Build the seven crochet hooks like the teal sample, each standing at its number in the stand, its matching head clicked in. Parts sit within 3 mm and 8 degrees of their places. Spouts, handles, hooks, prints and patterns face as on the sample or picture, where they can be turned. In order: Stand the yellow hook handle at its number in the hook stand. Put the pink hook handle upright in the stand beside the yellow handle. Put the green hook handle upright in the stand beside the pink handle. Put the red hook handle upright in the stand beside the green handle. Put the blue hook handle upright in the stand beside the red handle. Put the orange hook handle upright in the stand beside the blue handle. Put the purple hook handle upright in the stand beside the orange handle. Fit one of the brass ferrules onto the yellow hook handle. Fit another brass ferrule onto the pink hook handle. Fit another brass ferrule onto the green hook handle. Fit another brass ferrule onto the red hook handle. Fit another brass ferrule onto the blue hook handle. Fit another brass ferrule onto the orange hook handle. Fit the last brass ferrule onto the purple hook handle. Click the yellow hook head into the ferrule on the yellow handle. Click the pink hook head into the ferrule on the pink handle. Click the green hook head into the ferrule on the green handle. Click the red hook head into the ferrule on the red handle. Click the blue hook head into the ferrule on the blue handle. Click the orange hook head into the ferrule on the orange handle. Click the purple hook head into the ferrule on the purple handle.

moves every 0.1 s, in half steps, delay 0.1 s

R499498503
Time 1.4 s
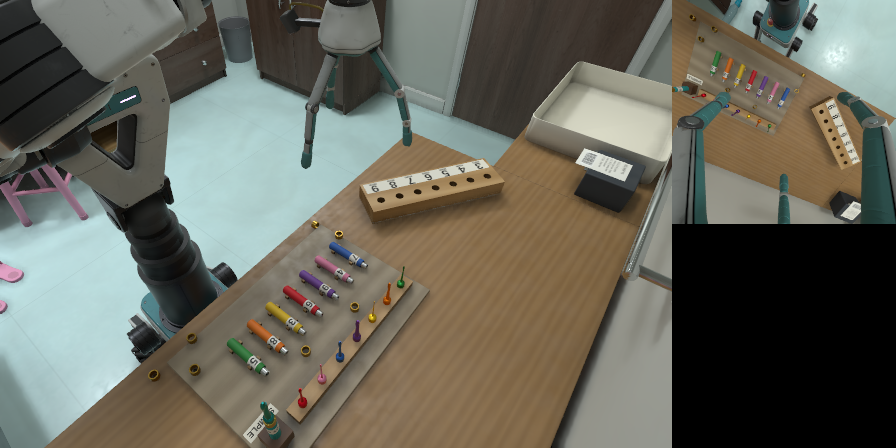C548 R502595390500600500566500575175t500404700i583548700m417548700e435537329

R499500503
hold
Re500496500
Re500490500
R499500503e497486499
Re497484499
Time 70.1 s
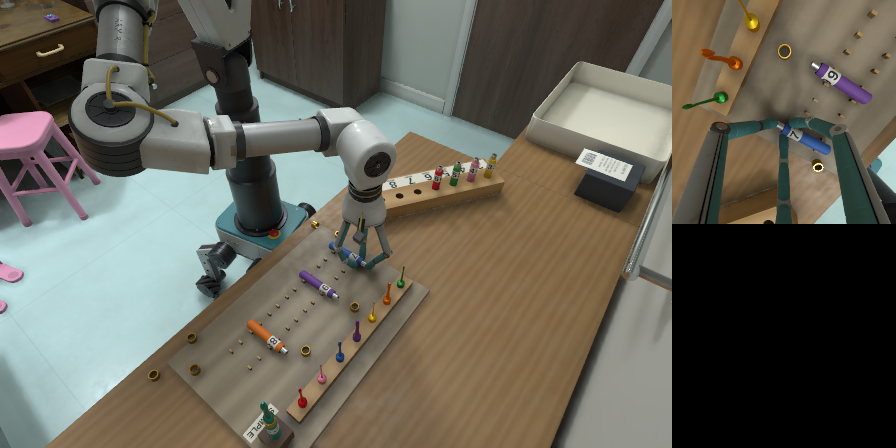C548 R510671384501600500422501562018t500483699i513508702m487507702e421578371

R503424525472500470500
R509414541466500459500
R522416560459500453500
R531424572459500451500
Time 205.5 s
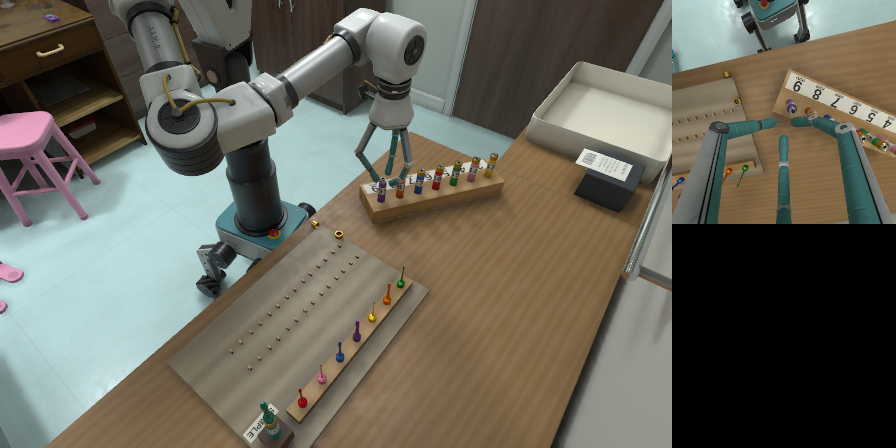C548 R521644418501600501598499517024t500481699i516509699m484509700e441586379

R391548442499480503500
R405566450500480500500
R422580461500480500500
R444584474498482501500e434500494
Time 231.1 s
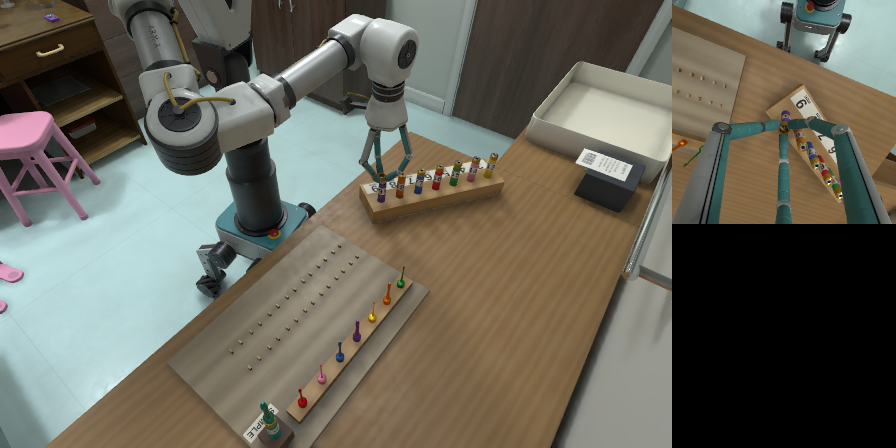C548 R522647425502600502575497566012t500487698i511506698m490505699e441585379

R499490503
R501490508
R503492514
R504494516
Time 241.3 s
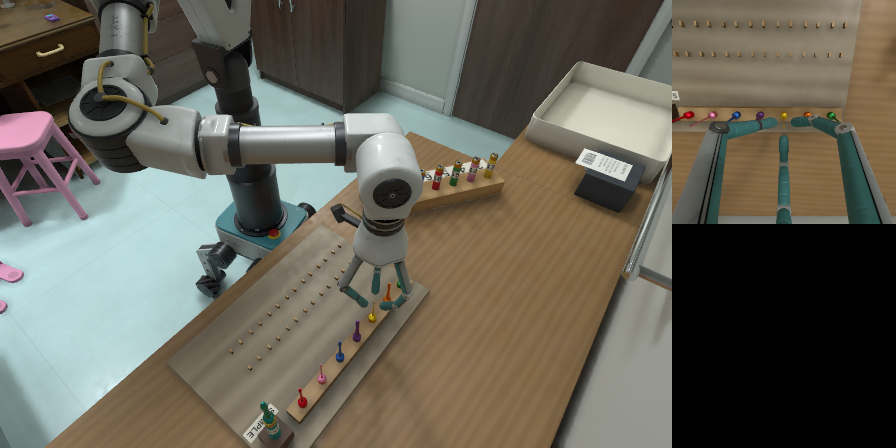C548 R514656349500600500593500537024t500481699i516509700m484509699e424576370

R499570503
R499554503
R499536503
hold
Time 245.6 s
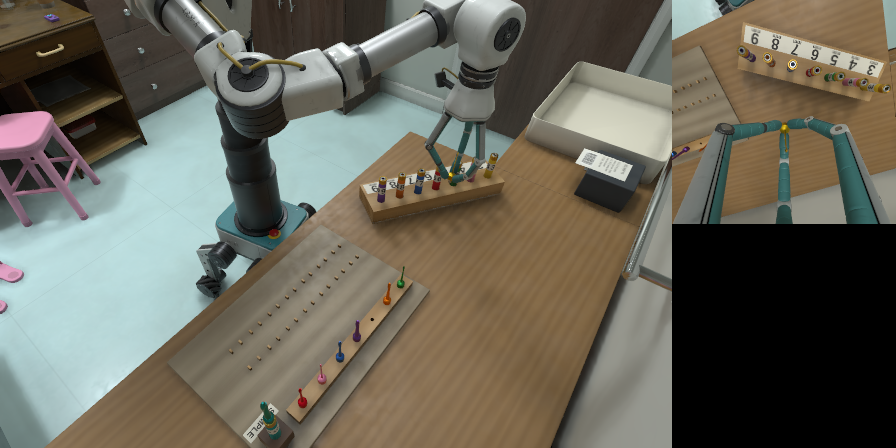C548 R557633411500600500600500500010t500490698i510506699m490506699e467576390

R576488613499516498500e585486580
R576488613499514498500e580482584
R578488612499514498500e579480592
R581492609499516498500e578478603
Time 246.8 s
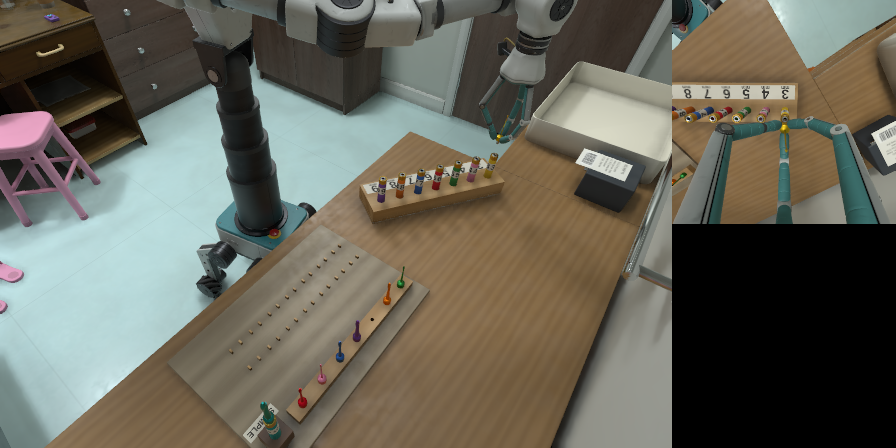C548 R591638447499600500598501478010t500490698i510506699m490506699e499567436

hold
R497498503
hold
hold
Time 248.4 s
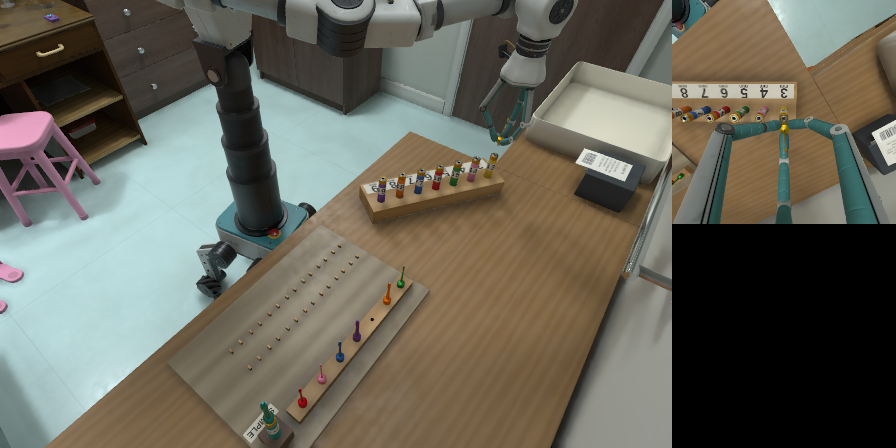C548 R592639447500600500598500478009t500490698i510506699m490506699e499568437

R495520504i473484486
R495518504497500497500
R497516503
R497514503
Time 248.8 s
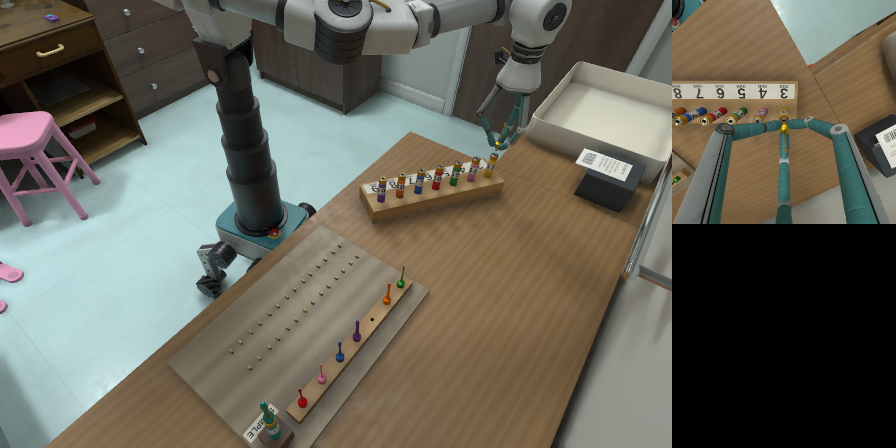C548 R592642447502600498597498478009t500490698i510506699m490506698e499570436

R497512503
R497508503
R497508503
R497508503
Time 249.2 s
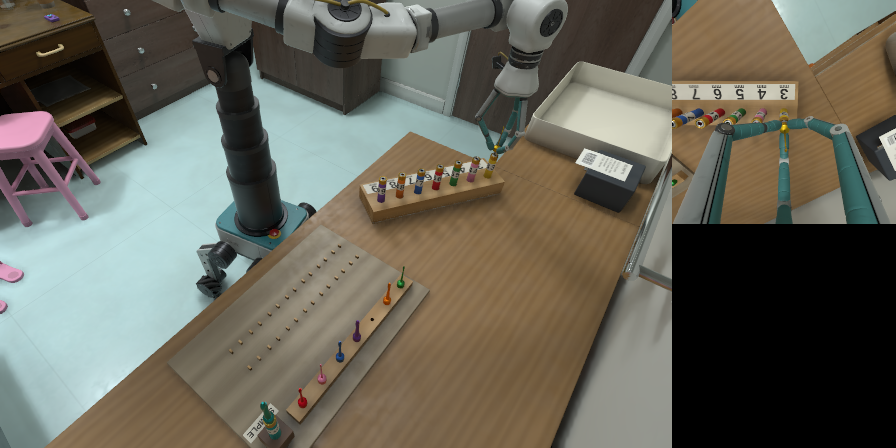C548 R591645447502600498597498478009t500490698i510506699m490506698e498572436

R499510503
R499510503
R499512503
R496514501
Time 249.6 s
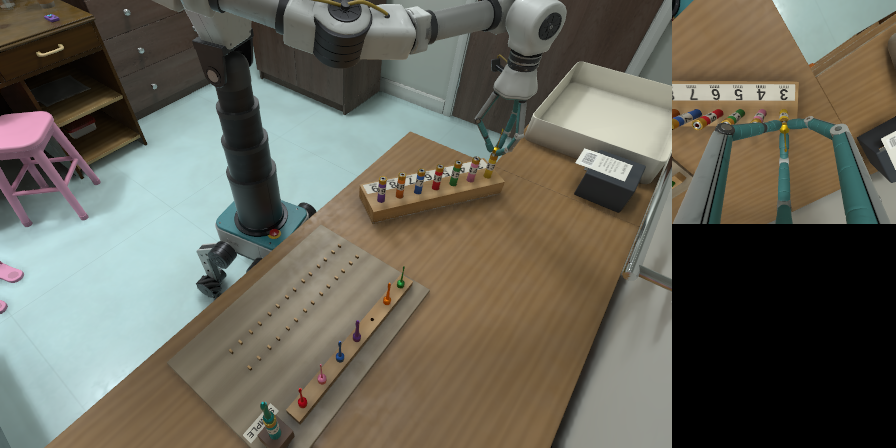C548 R592646447502600498598498478009t500490698i510506699m490506698e498572437

R496516501
R496516501
R498516501
R499514503
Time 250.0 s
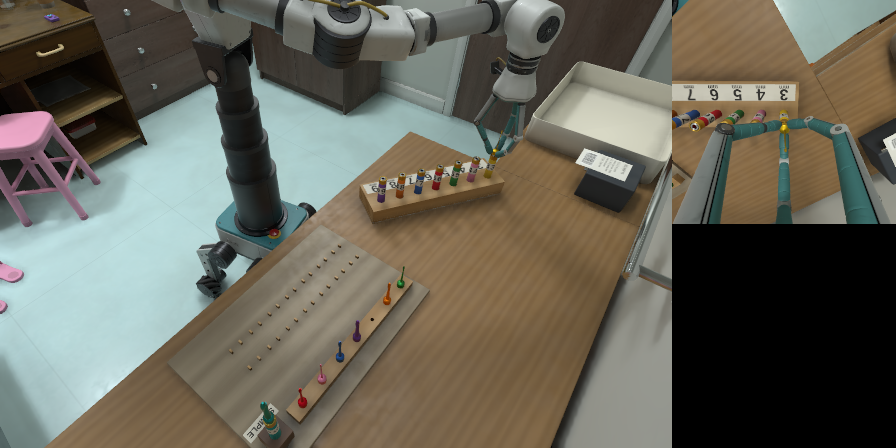C548 R592648447502600498598497478009t500490698i510505699m490506698e498573437

hold
hold
R496510501
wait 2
R496506501t500510497i486492495m513493495
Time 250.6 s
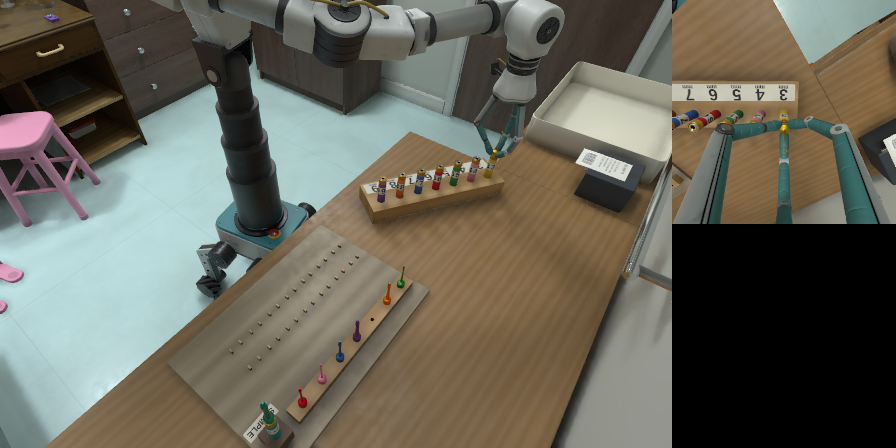C548 R592648447502600498598497478009t500490698i510505699m490506698e498573438

R496502501t500501500i500500501m500500501
R497500503t500499500i501500500m499500500
R497498503t500498500i501500500m499500500
Rt500498500i501500499m499501499
Rt500498500i502501500m498501500
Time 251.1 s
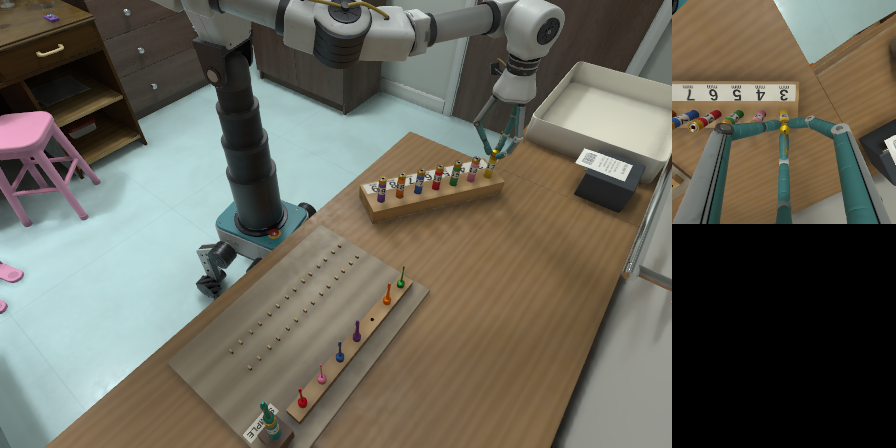C548 R592648447502600498598498478013t500488699i512506699m488507699e498573438

Rt500497500i502502500m498502500
Rt500497500i502502500
Rt500497500m498501500
Ri501501500
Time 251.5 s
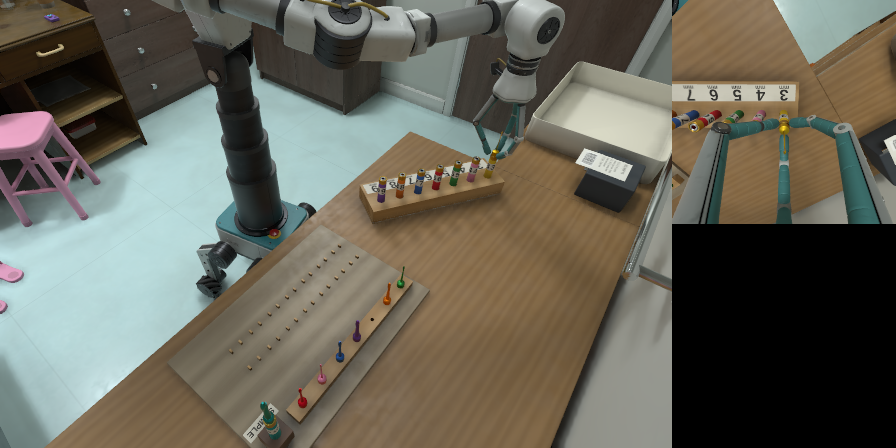C548 R592648447502600498597498478020t500484699i515508699m486509699e498573437

R496492501t500498501m498500501
R496482501
R497462503i501500500
R499440503
R499414503500498500500e503458486
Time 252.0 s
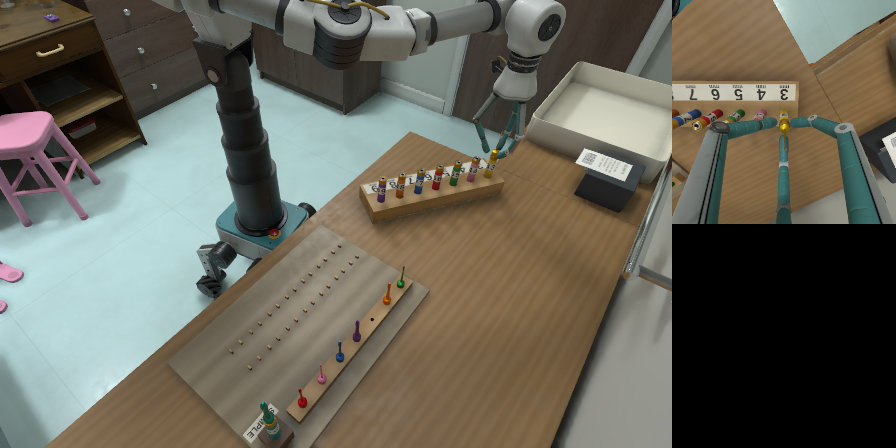C548 R591647447502600498597498478023t500481700i515509699m484509700e498573436

R496390501500494500500
R490374495500490500500
R484368485500488500500
R469376469501488502500
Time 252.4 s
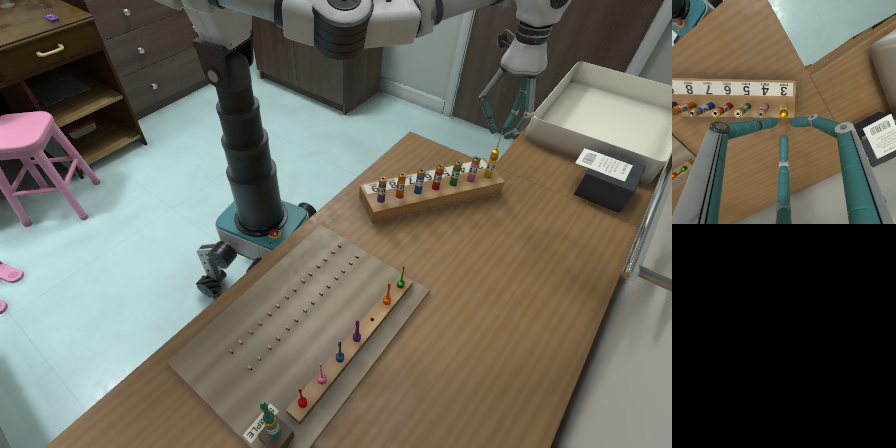C548 R592633447502600498598497480024t500481700i516509699m484509700e498566432

R453392447499488503500
R436418425499488503500e460476408
R424448411501488502500e443476387
R417478401501488502500e428470375
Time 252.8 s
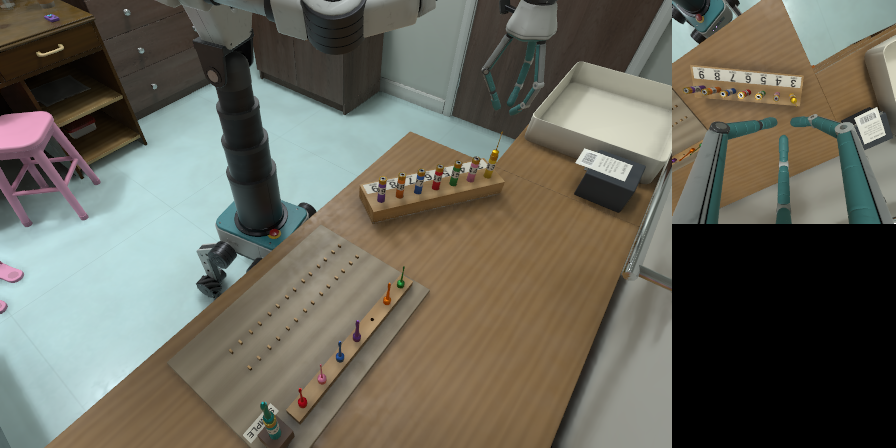C548 R585612439502600498599498487024t500481700i516509699m484509700e495560421

R411504398501488502500e420486380
R412522400501488502500e416502393
R413532402501488502500
R415538403501488502500
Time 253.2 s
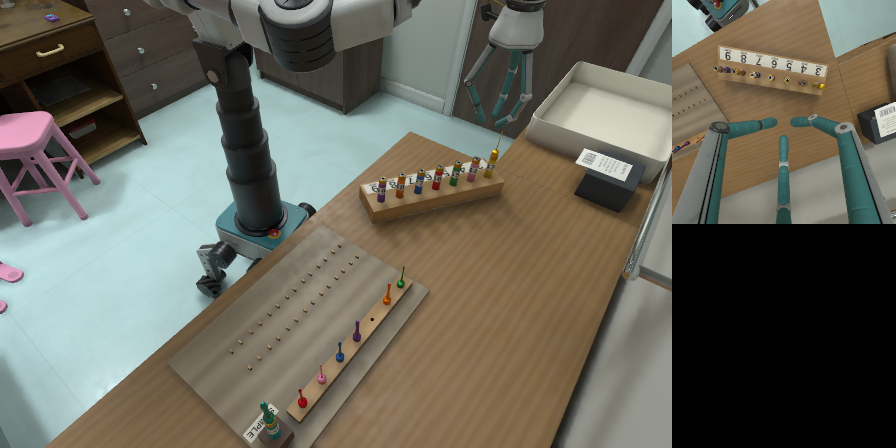C548 R572610422502600498600498494024t500481700i516509699m484509700e482557400

R415538401501486502500
R415540401501488502500
R415538401501488502500
R415540401501488502500e411516443
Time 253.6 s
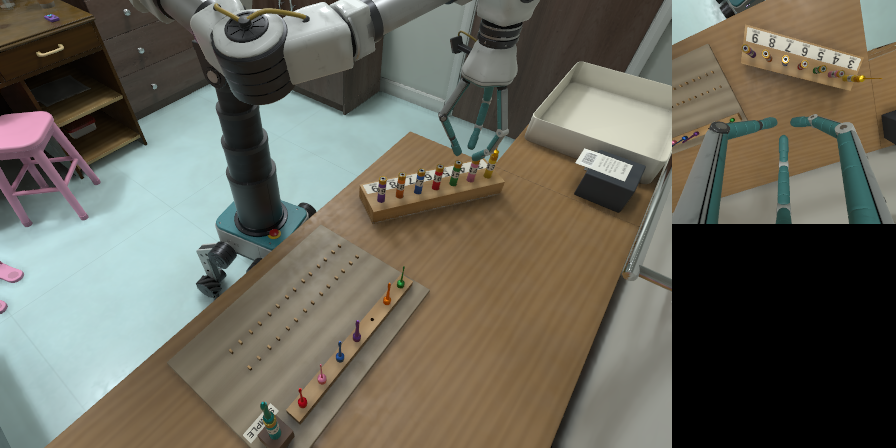C548 R560616407502600499600498501024t500481700i516509699m484509700e468562387

R417538401501486502500e409514448
R417538401499486503500e411510454
R417538403499488503500e413510460
R417540403500488500500e414510463
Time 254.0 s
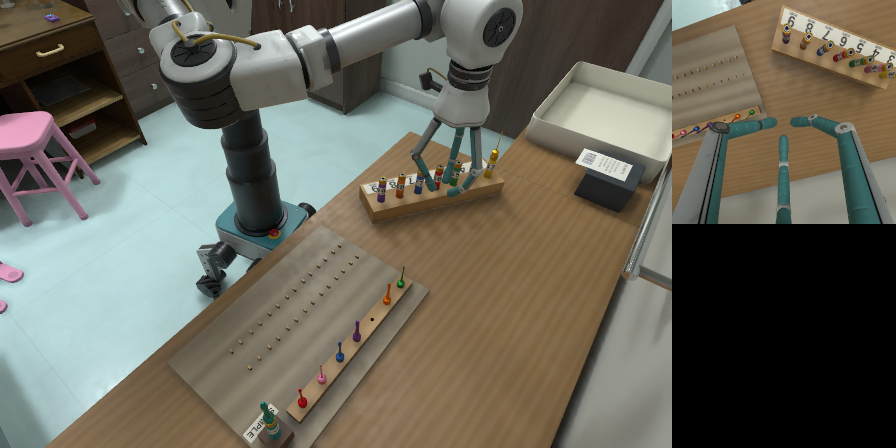C548 R546623390501600499600499508024t500481700i516509699m484509700e453564377

R415540401500488500500e414510468
R415538401500488500500e415506472
R415538401498488501500
R417538401500488500500
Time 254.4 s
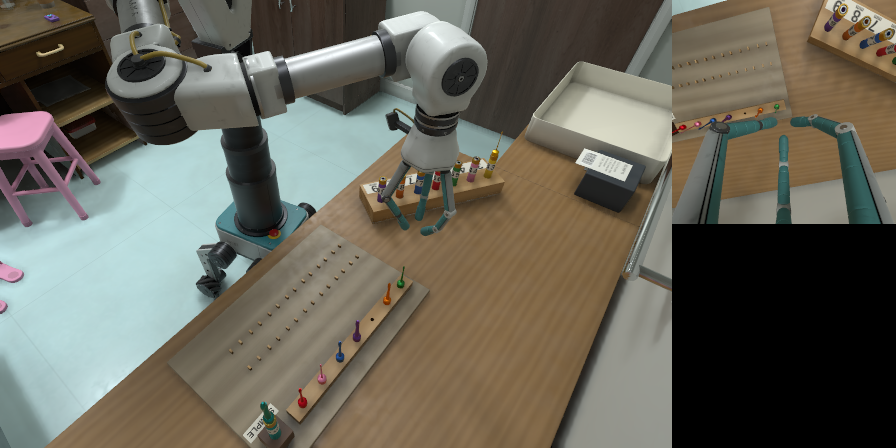C548 R532630373501600500599499515024t500481700i516509699m484509700e438566371

R417540401501488502500
R417538401501488502500
R415538401498488501500
R417536401498486501500
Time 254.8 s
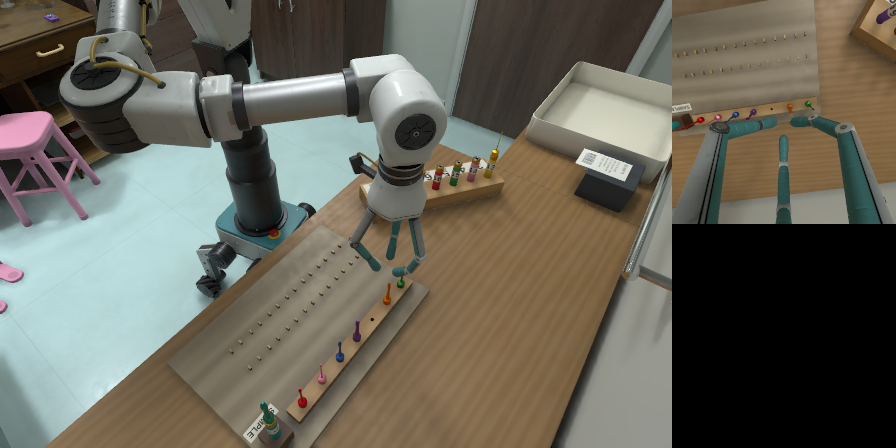C548 R517638353500600500597500523024t500481700i516509699m484509700e425566368

R415538401498486501500
R417536403500488500500
R418538404500488500500
R426532414500490500500
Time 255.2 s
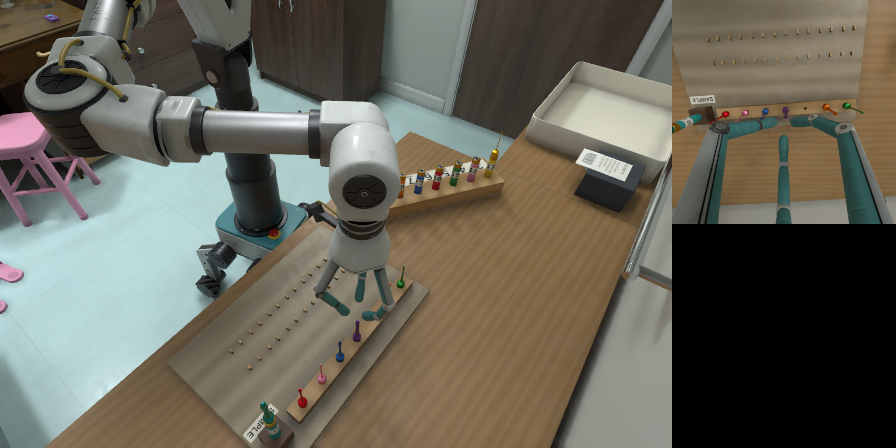C548 R503645336500600500595500530024t500481700i516509699m484509700e416566367

R436528425498490501500
R452520445
R467512461498496501500
R479506478
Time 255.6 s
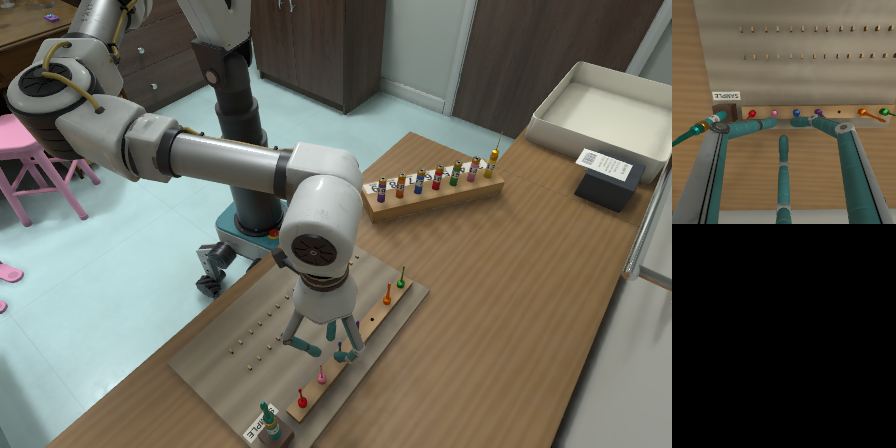C548 R493650323500600500593500536024t500481700i516509699m484509700e411567367

R488502492500498500500
hold
hold
hold
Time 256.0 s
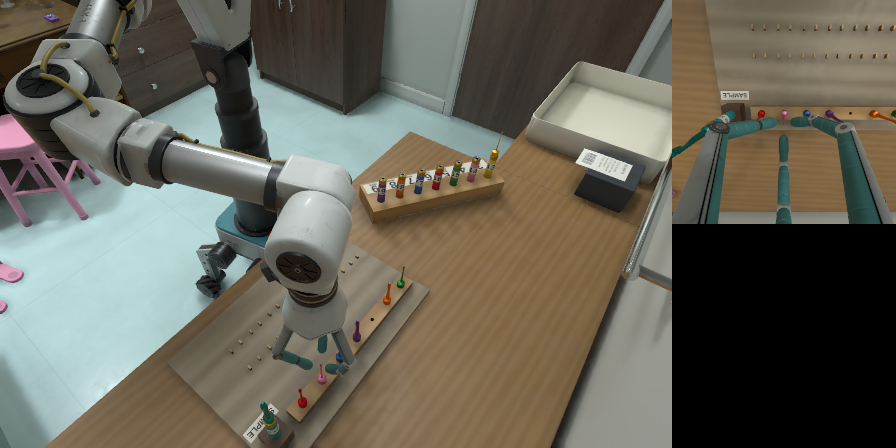C548 R490651319500600500593500537024t500481700i516509699m484509700e411567367

hold
hold
R501496504
R501494504
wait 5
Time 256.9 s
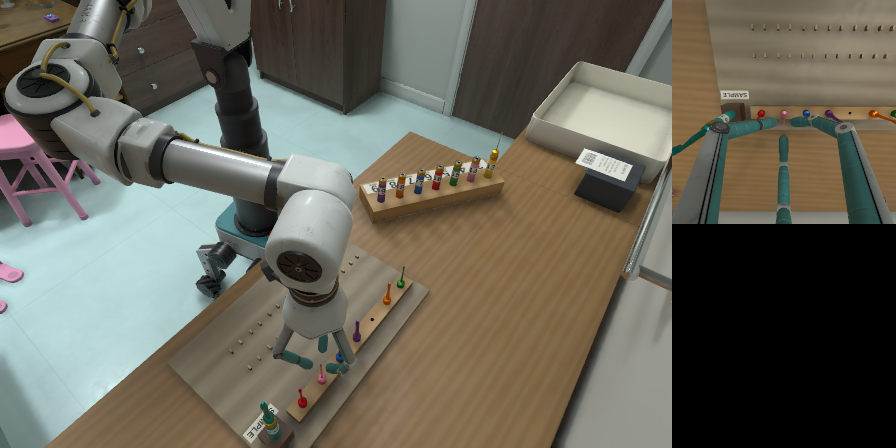C548 R490651320500600500593500537024t500481700i516509699m484509700e411567367

hold
R499512503
R499530503
R499554503
R499568503
R497574503
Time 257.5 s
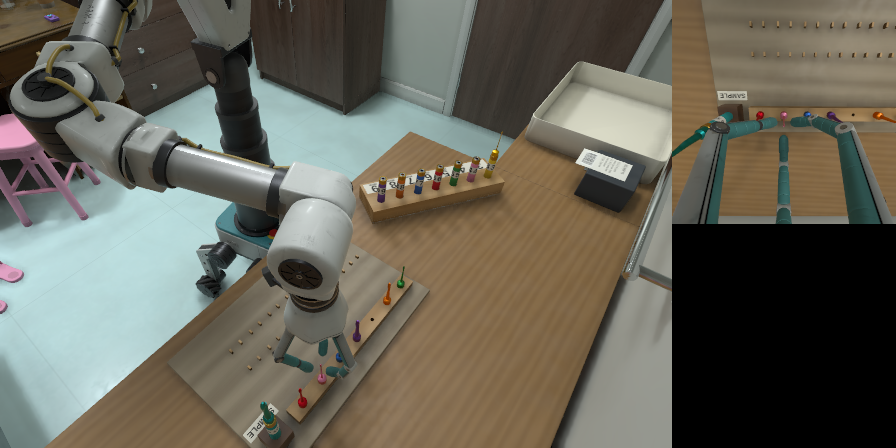C548 R490655320500600500593500537024t500481700i516509699m484509700e412569367

R498570505
R497554503
R500536504
hold
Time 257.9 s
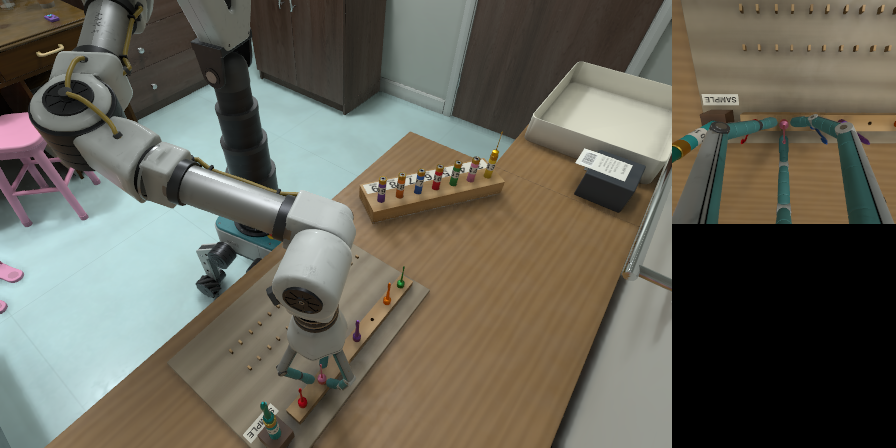C548 R490667320500600501593500537024t500481700i516509699m484509700e414573368

hold
R499498503
hold
hold
Rt500506500i496498501m505498500
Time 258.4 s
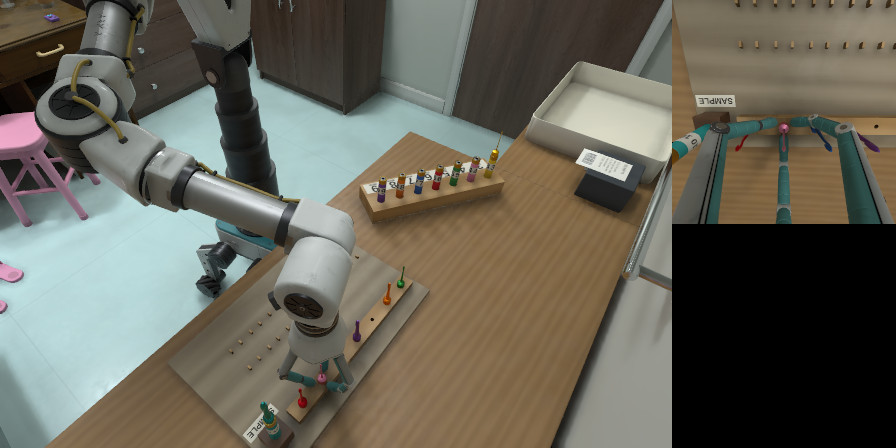C548 R490670320500600500593500537024t500482700i516509699m484509700e414574369

hold
Rt500506500i496498500m505498500
Rt500506500i494497500m505497500
Rt500501500i494497500m505497500
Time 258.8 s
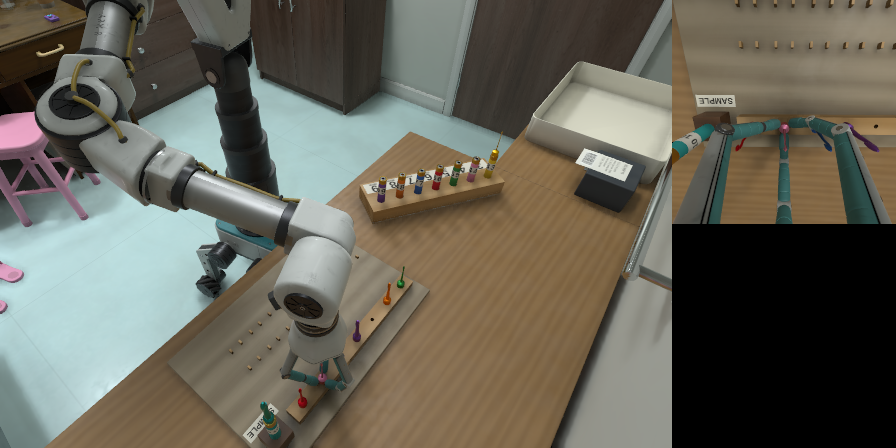C548 R490670320500600500593500537015t500487700i513507700m488507700e415574369

Rt500503499i498499499m502498499
Rt500508497i491495496m509495496
Rt500513495i485492493m515492493
Rt500515494i482490492m518489492
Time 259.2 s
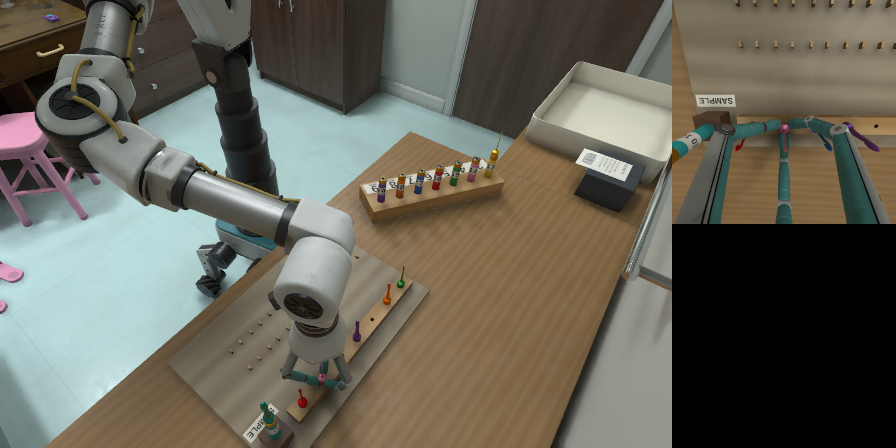C548 R490670320500600500593500537011t500489700i511506700m490506700e415574369

hold
hold
hold
R499486503
R499472503e501486497
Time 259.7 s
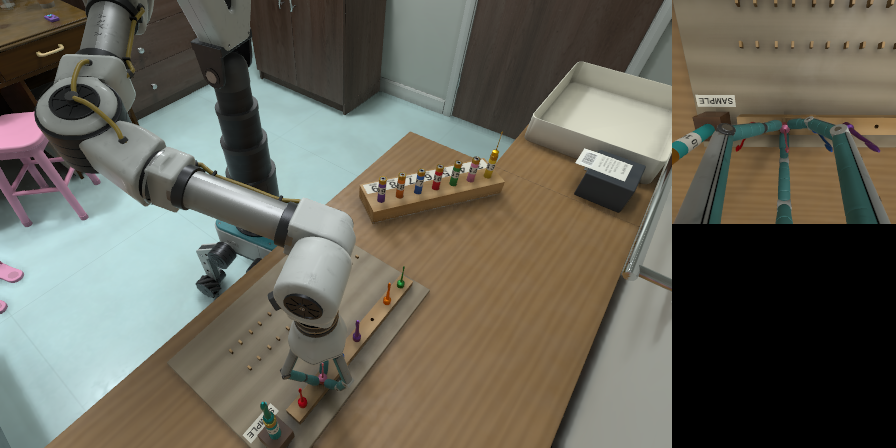C548 R490670320500600500593500537010t500490699i510506699m490506699e414575369

R499448503500502500500
R500426504500504500500
R503400509500508500500
R508380516500512500500
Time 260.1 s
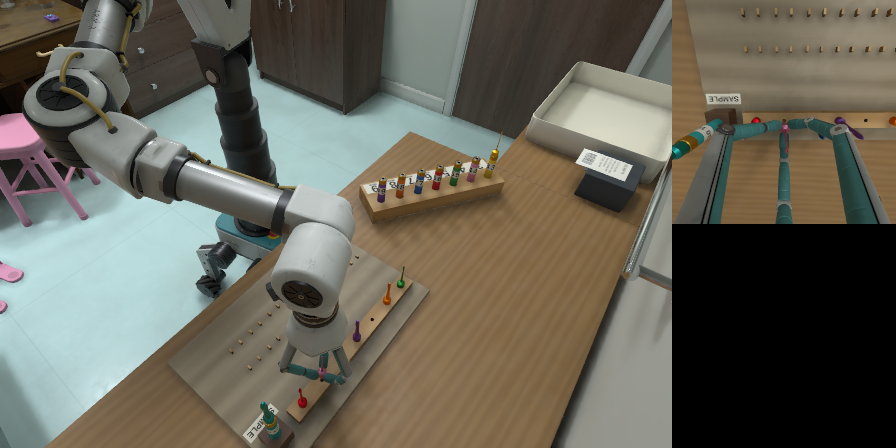C548 R490664320500600500593500536010t500490699i510506699m490506699e413571368

R520370531500514500500
R532374548500514500500
R548390567500514500500
R562410586500514500500e528478496
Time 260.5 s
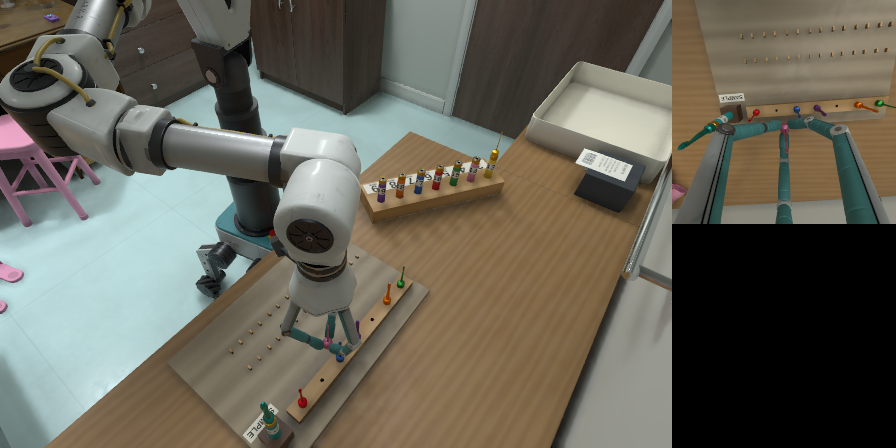C548 R494642325500600500596500528010t500490699i510506699m490506699e411565367

R571436600501514502500
R578456608501514502500
R579476611501514502500t500513496i483488492m518490492
R583490614500512500500
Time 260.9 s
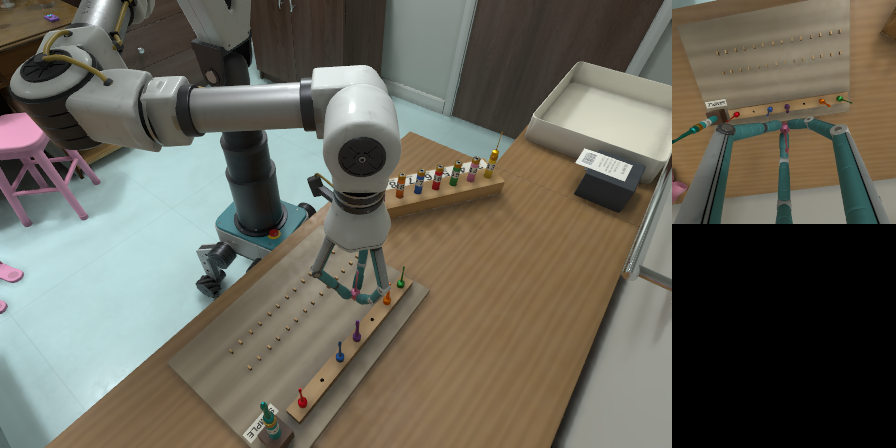C548 R505632340500600500598500520010t500490699i510506699m490506699e416563366

R583498614500512500500
R583504614502514499500
R583506614502514499500
R583506616502514499500i482490492e576516521
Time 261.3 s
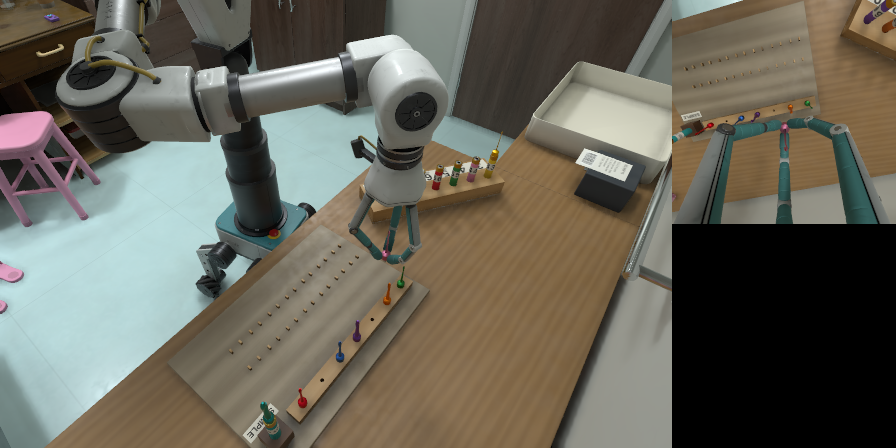C548 R519632359500600500599500513010t500489699i511505699m491506699e426566368

R583506616500514500500e580516526
R583504614499514498500e583514529
R581506615499514498500e583516534
R581506615499514498500
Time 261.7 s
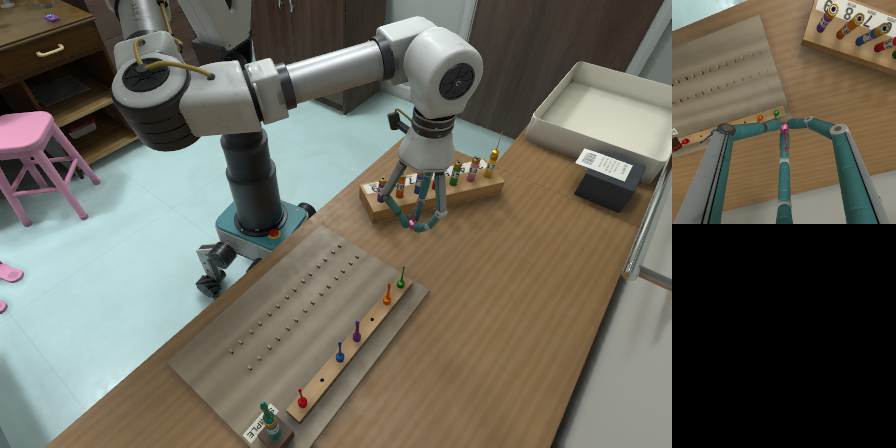C548 R531633376500600500600500506010t500490699i511506699m491506699e440568373

R581506615500514500500
R583506614500514500500
R583506614500512500500
R583506614499512498500
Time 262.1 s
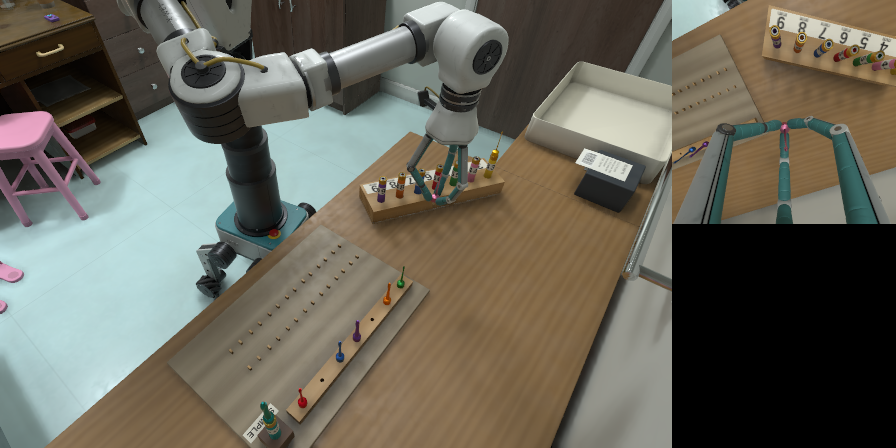C548 R545634394500600500600500498010t500490699i511506699m491506699e455571380

R583504614499514498500e588504566
R583504614499514498500
R583506614499514498500
R581506615499514498500
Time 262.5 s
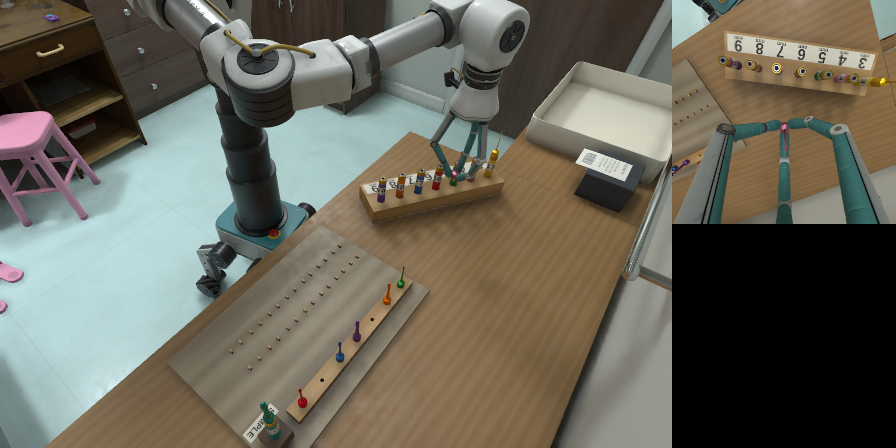C548 R559636413500600500600500490010t500490699i511506699m491506699e470572391

R580506613499514498500
R576506608499512498500
R567504595500510500500i481490492m516489493
R554504578500508500500e554488576
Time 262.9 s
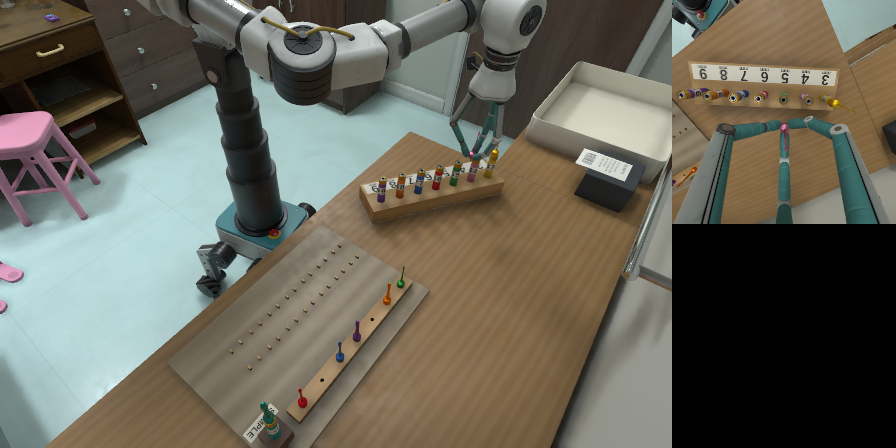C548 R573637434500600500598500482010t500490699i511506699m491506699e484573406

R540500556499508498500
R525500538
R512498521
hold
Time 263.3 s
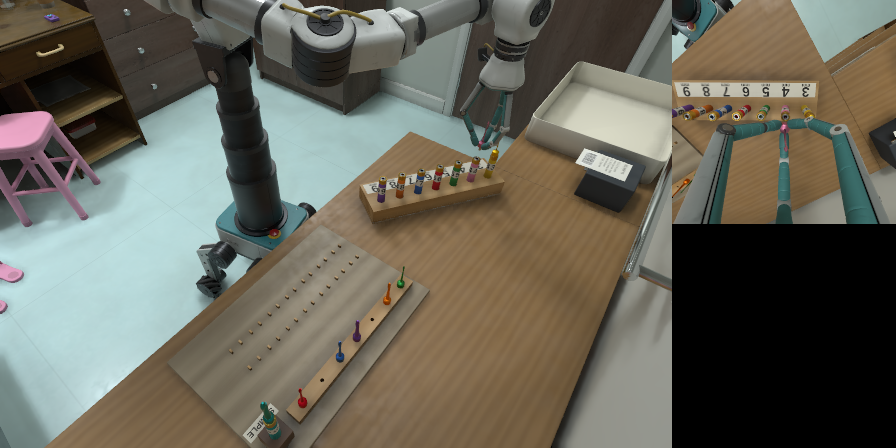C548 R580638443500600500597500478010t500490699i510506699m490506699e491571417

hold
hold
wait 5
R497500503
hold
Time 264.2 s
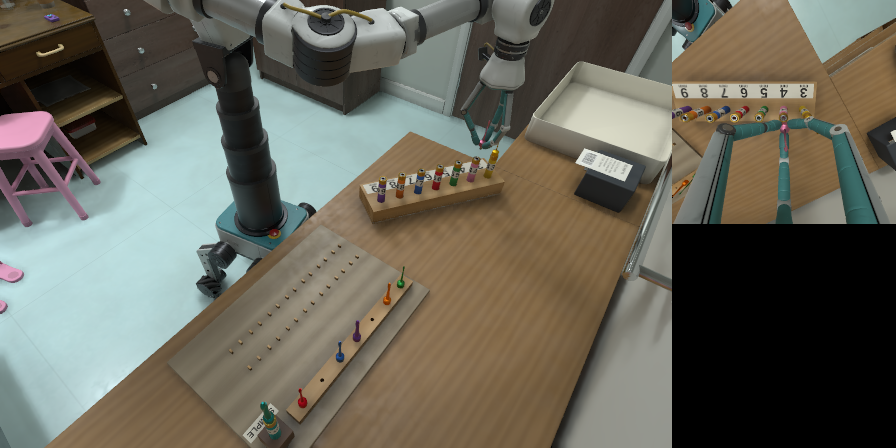C548 R580638443500600500597500478010t500490699i510506699m490506699e491571418

hold
R498498501
R498498501501500502500
hold
hold
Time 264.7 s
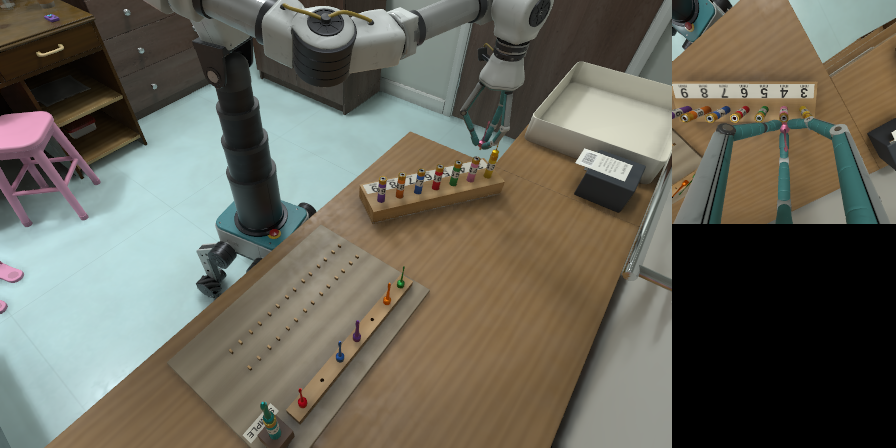C548 R580638443500600500597500478010t500490699i510506699m490506699e491571418

R500496504
hold
hold
R499498503
hold
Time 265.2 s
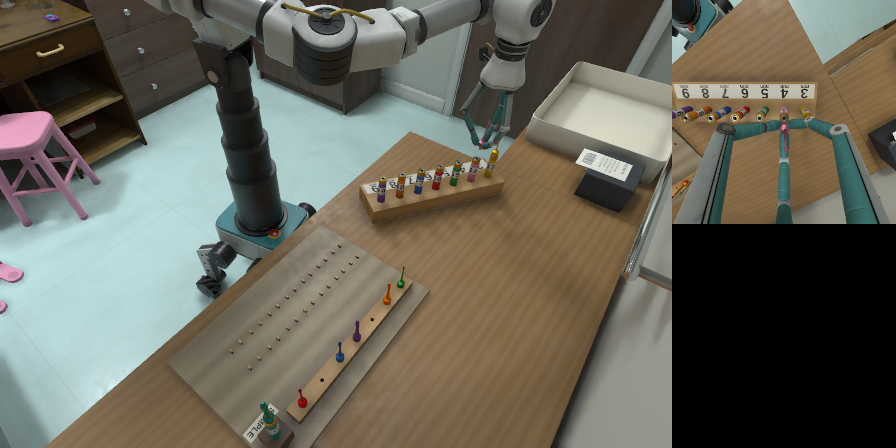C548 R580638443500600500597500478010t500490699i510506699m490506699e492571418

hold
R499506503499500498500t500519492i474485487m525486488
R497512503t500521492i472484486m527485487
R497520503497500499500
R495522504497500499500t500520492i472483485m527484487
R497520503
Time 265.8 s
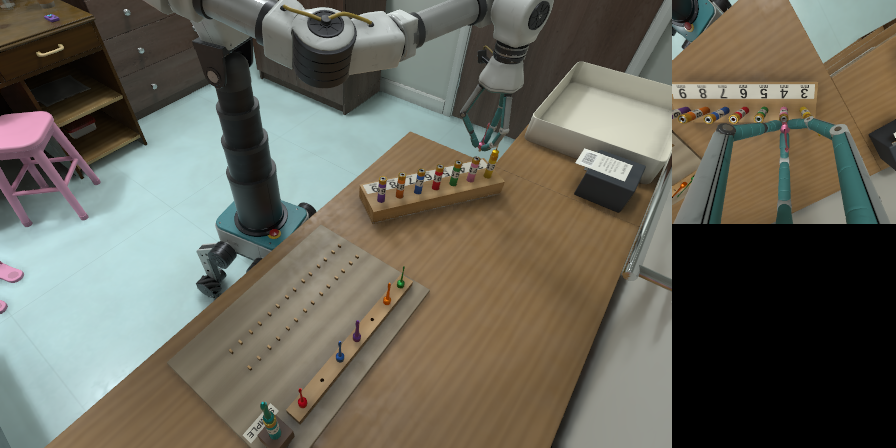C548 R580640443500600500597500478009t500490699i510506699m491506699e491572418

R497516503499500498500
R499512503499500498500i472484486
R499510503
R499510503
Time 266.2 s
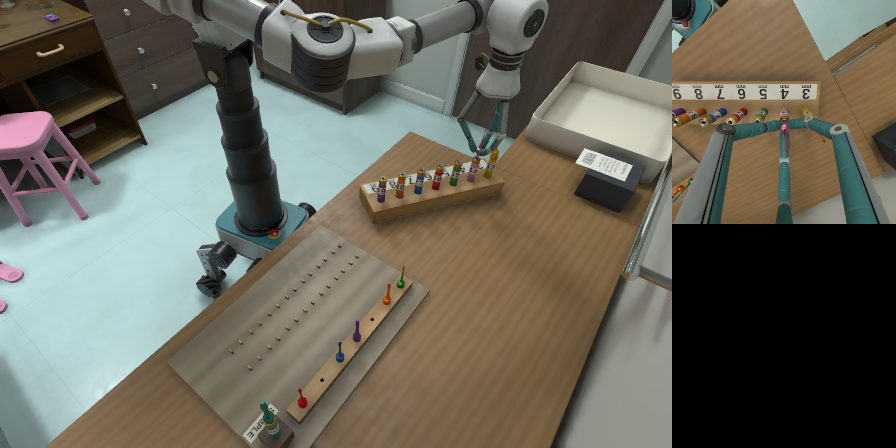C548 R580643443501600499597499478009t500490699i510506699m491506699e491574418

R499510503
R497510503
R497510503
R497510503
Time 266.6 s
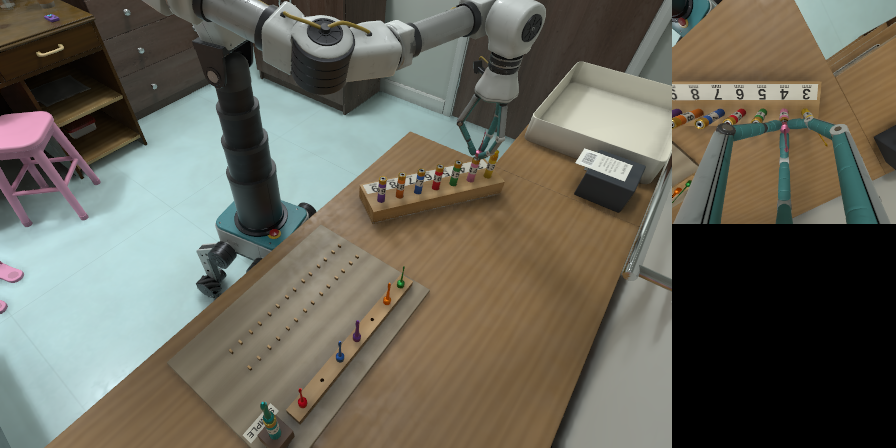C548 R580645443501600499597499478009t500490699i510506699m491506699e490575418

R499514503
R499514503
R499516503
R499516503
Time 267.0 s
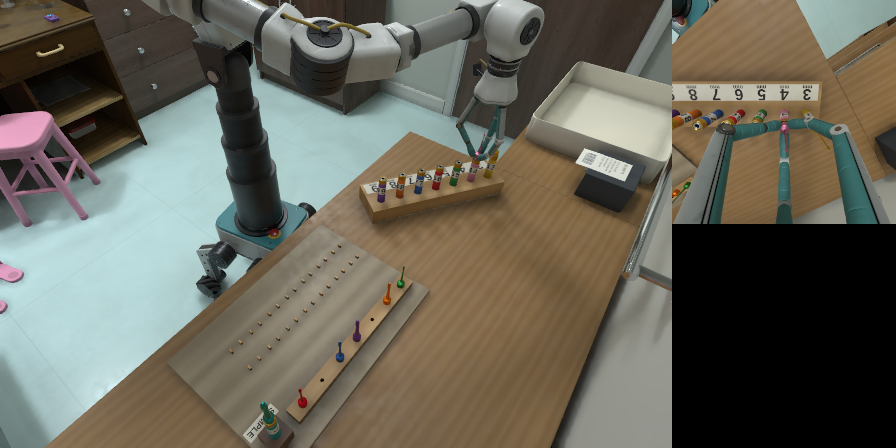C548 R580647443501600499597498478009t500490699i510506699m491506699e490576419

R499518503
hold
hold
R498506501t500515495i478488490m520487491
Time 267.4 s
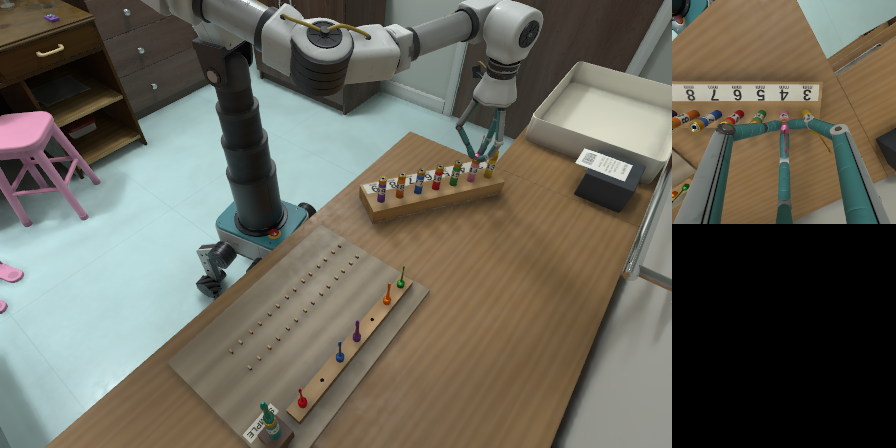C548 R580648443502600499597498478009t500490699i510506699m491506699e490576419

R498502501t500505498i492496497m507496497
R499500503t500499500i501500500m500501500
R499498503t500499500i501500500m499501500
Rt500498500i501501500m499501500
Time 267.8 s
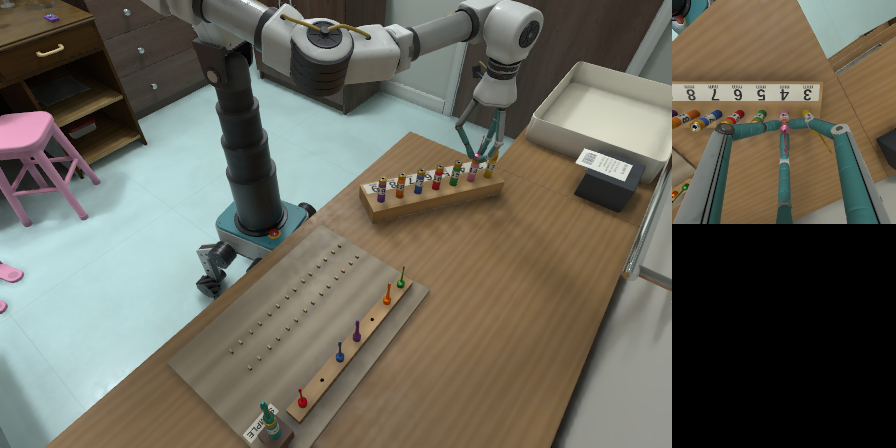C548 R580648443501600499597498478012t500489699i512507699m489507699e490576419

Rt500498500i501501500m498501500
Rt500495500i504502500m496502500
Rt500495500
Ri502501500m497501500
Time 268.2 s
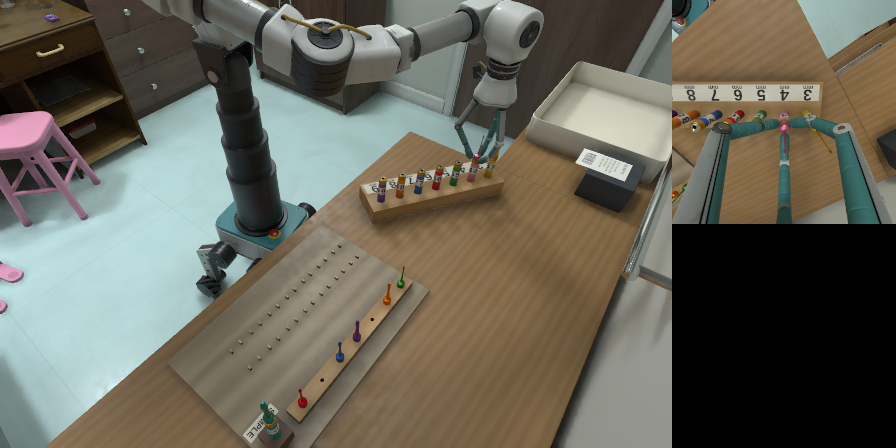C548 R580648443501600499597499478020t500484699i515509699m486509699e490576419

hold
R499492503
R497482503
R499462503
R499440503
